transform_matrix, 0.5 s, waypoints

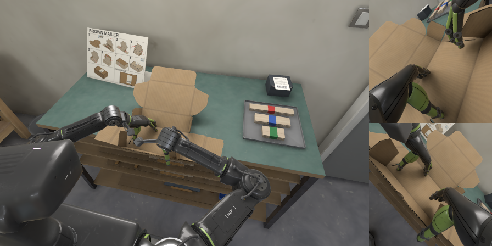R 447 -81 857, -6 -2 -100, 96 27 -6, 96, tips 15 -12 123, 21 95 126, 4 106 126, -13 107 121, -28 104 102. L 541 66 815, 1 -1 -100, -81 59 -2, 96, tips 16 12 123, 22 -105 124, 4 -107 125, -13 -107 122, -28 -104 102. Base. Camera -10 -272 1564, 66 17 -73, 23 -97 -2
right matrix: -0.274 0.960 -0.056 0.447 0.962 0.274 -0.015 -0.081 0.000 -0.058 -0.998 0.857; gripper: 0.096; thumb: 0.015 -0.012 0.123; index: 0.021 0.095 0.126; middle: 0.004 0.106 0.126; ring: -0.013 0.107 0.121; little: -0.028 0.104 0.102
left matrix: -0.593 -0.805 0.013 0.541 -0.805 0.593 -0.015 0.066 0.004 -0.019 -1.000 0.815; gripper: 0.096; thumb: 0.016 0.012 0.123; index: 0.022 -0.105 0.124; middle: 0.004 -0.107 0.125; ring: -0.013 -0.107 0.122; little: -0.028 -0.104 0.102
base: 0.000 0.000 0.000

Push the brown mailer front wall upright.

right matrix: -0.528 0.848 -0.038 0.475 0.849 0.527 -0.030 -0.071 -0.005 -0.048 -0.999 0.865; index: 0.021 0.105 0.124; ring: -0.013 0.106 0.122; little: -0.028 0.105 0.102
left matrix: -0.589 -0.807 -0.025 0.537 -0.808 0.589 0.006 0.068 0.010 0.024 -1.000 0.806; gripper: 0.088; thumb: 0.015 0.012 0.123; index: 0.022 -0.106 0.124; middle: 0.005 -0.098 0.128; little: -0.028 -0.105 0.103
